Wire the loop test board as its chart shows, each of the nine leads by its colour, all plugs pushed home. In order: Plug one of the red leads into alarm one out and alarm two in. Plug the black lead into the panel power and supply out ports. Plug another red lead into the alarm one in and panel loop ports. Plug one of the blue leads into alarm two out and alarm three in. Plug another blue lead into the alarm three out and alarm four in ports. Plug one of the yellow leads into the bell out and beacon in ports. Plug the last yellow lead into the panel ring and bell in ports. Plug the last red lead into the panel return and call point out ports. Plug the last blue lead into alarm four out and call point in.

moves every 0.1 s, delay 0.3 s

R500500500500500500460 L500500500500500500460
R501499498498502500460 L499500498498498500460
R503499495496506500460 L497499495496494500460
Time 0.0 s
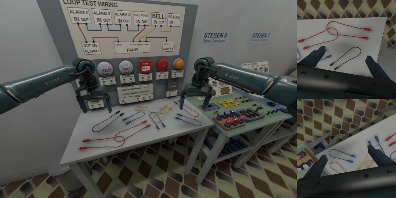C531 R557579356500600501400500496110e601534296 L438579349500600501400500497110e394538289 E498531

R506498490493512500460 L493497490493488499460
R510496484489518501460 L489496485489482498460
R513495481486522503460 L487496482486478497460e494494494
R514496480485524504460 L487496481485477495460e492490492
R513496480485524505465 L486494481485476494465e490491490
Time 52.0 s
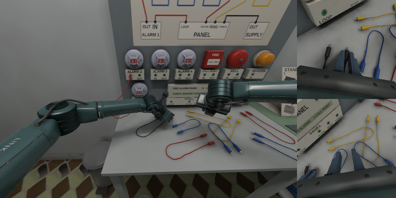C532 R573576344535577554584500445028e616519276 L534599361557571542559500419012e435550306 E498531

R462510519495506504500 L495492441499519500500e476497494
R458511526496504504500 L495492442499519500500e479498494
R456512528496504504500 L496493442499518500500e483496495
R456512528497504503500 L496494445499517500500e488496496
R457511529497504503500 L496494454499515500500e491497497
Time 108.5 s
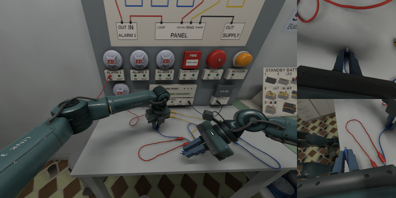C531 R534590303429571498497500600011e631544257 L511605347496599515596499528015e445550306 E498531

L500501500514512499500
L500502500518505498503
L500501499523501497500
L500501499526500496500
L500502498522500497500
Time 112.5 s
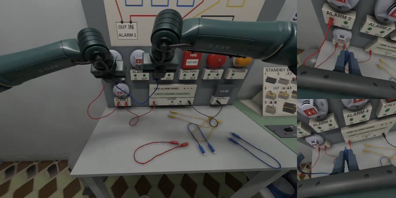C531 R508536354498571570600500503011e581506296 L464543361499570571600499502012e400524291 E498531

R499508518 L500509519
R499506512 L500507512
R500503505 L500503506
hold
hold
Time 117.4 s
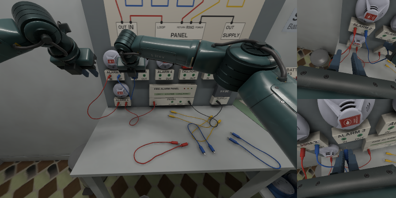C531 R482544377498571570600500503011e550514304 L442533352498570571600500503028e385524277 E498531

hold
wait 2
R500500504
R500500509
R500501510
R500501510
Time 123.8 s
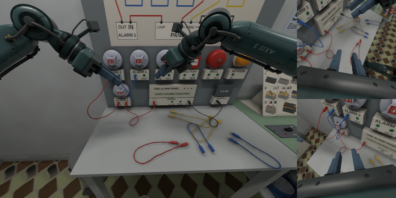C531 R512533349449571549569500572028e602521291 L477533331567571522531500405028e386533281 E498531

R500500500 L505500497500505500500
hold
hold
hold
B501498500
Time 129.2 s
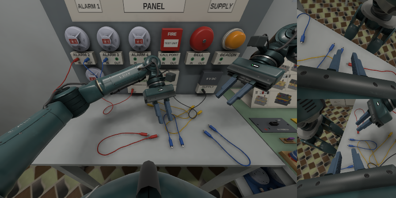C540 R560553308437570467453500588028e628539265 L518578306521570432404500471028e439554309 E500540

L504507497501506500500e510496499
R500500500 Le504498500
hold
hold
hold
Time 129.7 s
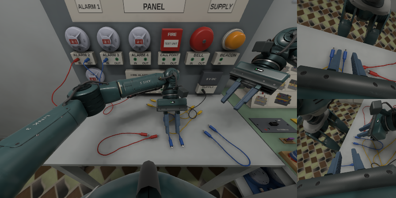C540 R563554306441571462446500584028e628540264 L524587302503571430400500495028e454551309 E500540

hold
hold
L499501501
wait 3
L499505500499494500506
L498511501499487500500
L499517498500484500500
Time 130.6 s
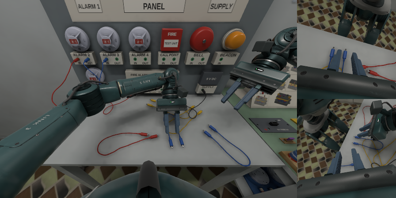C540 R563554306441571462446500584028e628540264 L524588302503571430400500495028e454550309 E500540

L500522495500485499500
L501522492500491500500
L502519492
L502513494500499500500
L501508497
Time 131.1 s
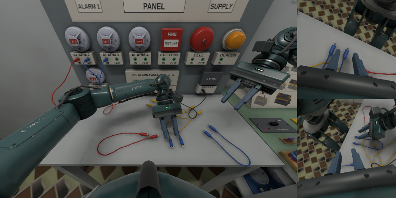C540 R563554306441571462446500584028e628540264 L523595302519570432403500474034e444556308 E500540

hold
hold
hold
L500502500501500500467
hold
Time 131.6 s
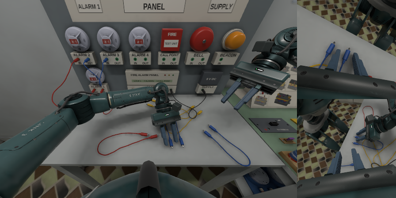C540 R563554306441571462446500584028e628540264 L524601299521570432404500471034e443560308 E500540

hold
hold
hold
hold
R499502500500497499500 L501500500
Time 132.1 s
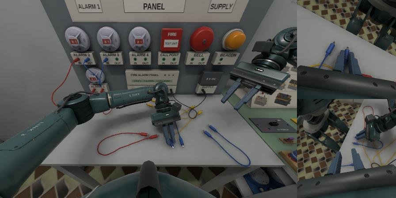C540 R563554306441571462446500584028e628540264 L524600299521571432404500471012e443560308 E500540

R496505500502494498500 L501496500
R491508500504489496500 L499488502500498500500
R486512498506483493500 L495480505500495500500
R482516498508478491500 L488478511499490500500
R481518498510476491500 L481481518499483500500
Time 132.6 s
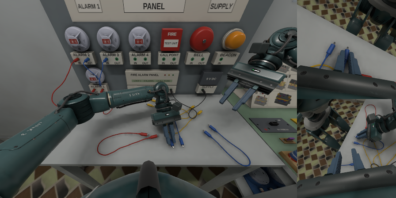C540 R561556306445573460441500581028e627540266 L524599299521571433404500470012e443559308 E500540

R482518498511475492500e482498526 L477483523500479500500
R482518498512475493500 L476485524500477500500
R482518499513475495500e486483516 L480488521500480500500e464492492
R482518499513476496500e487482514 L486492514500487500500e476493494
R483517499513476497500e485493515 L492496508500493500500
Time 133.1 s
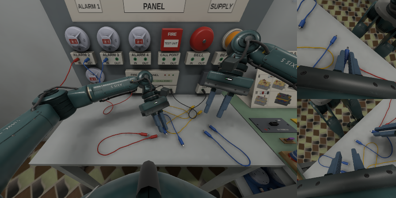C540 R552565305477587457412500548028e619540279 L515589308539571441417500444012e428555307 E500540

R483518499513475498500 L496499504500497500500
R483518499514476500500
R483518500514476501500
R483518500513476502500
R484517500512477504500
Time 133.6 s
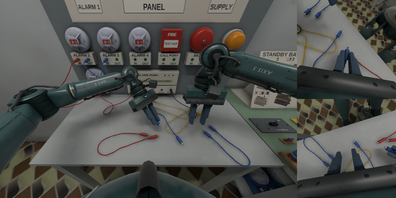C540 R542575305500597475400500502028e610536288 L509586314550571449428500430012e417552304 E500540

R487514500510481504500
R491510500507486503500
R494506501504492502500
R498502500502497501500
hold
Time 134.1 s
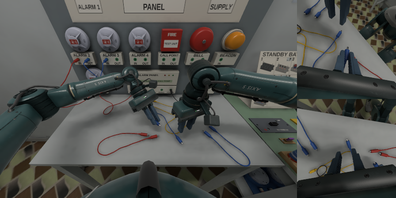C540 R534584305501600497408500461028e606540292 L509586314549571449428500430012e417553304 E500540

R500500500
hold
R500504500
R500512499
R501521497500499500500
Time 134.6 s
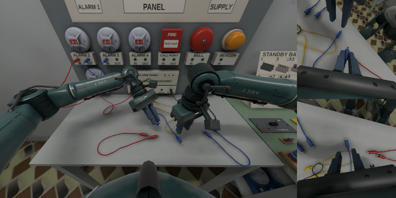C540 R533585305500600500410500457028e606541292 L509586314549571449428500430012e417553304 E500540

R501528496500498500500e503510497
R501530496500499500500
R500526497499502499500
R500517498498510499487
R499508499497520499500
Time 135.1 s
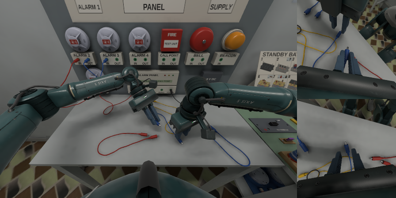C540 R533596304500600500411500455028e607545291 L509586314549571449428500430012e417553304 E500540

R499502500496527499500
R499500500495531499500
R500499500494531499500
R500499500493532500500
R499499500493532502500
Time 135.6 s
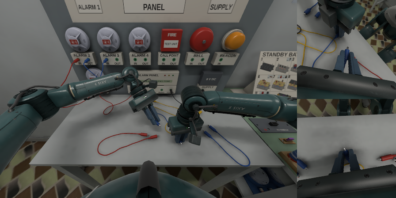C540 R533602303501600494401500487015e606549291 L509586314549571449428500430012e417553304 E500540

R499499500493532502500
R499500500492530503500
R500500501492528505500e512501489
R500500501491521507500
R500501501489511509500
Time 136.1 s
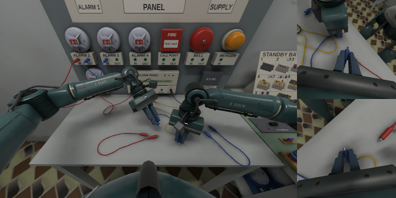C540 R532601303491598483411500546015e608551289 L509586314549571449428500430012e417553304 E500540

R501502501484505513503
R501501501480501518500
R501500501481500519500
R501500501485500515500
R501501501490500509500
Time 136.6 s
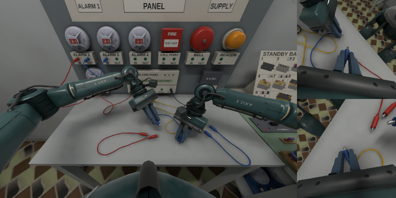C540 R533601303467587464427501569015e614553283 L509585314550571449428500430012e417552305 E500540

hold
hold
hold
hold
hold
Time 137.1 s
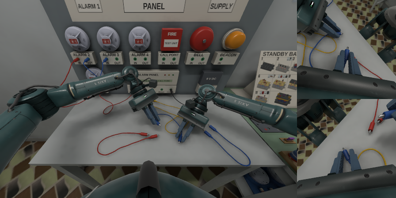C540 R533600304451570448427500569018e614559281 L509586314549571449428500430012e417552305 E500540

R500502500500500500491
R500502500500500500491
R500502499501499499493
R501502499501499499494
R501499499500499499494 L501499500
R501494499500500499494 L501497500
R499485500500501499500 L500492500500498500500
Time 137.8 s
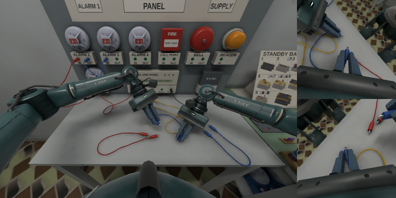C540 R533600304451570448427500569012e614559281 L509586314549571449428500430012e417552305 E500540

R499476501500504500500 L498488501500495500500
R498469504500510500500 L496483504500490500500
R496464507500517500500 L495479508500484500500
R494461509500522500500e513481488 L494477509500478500500
R494461510500525500500 L492475510500475500500
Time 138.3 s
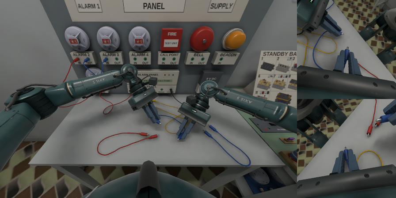C540 R533594304450571450429500570012e615557281 L509583314551571451431500428012e415551304 E500540

R494461511500527500500 L491475511500474500500
R494463511500527500500 L491476512500473500500
R493466512500527501500 L490477511500473499500
R492470513500528501500 L487479511500473499500
R491475514500528500500 L484483512500472500500
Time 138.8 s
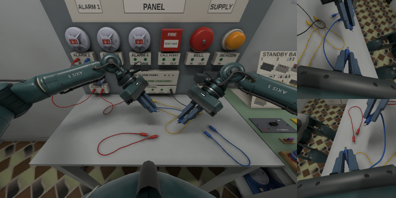C540 R530574309434571475465500594012e622548274 L505570319566571476466500406012e403544299 E500540

R490481514499527500500 L482487511499473500500e483479483
R489484515499528500500 L482488511499473500500e484479483
R490485514500528500500 L481488511500473500500e488482485
R490484514500528500500 L480487511500472501500e491485488
R490484515500528500500 L480488511500472501500e495485491
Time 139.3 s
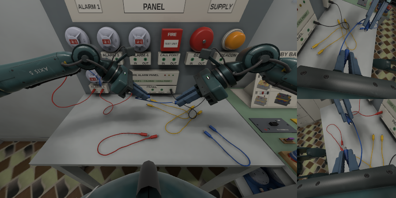C540 R525558316430571512516500599012e624540271 L498559325570570512517500402012e391533290 E500540

R490484515500528500500 L481488512500472500500
R490484514500528500500 L481488511500473500500
R490484514500529500500e475473524 L480488511500473500500
R491485515500528500500 L480488511500472500500
R491484514500528500500 L480488510500472500500
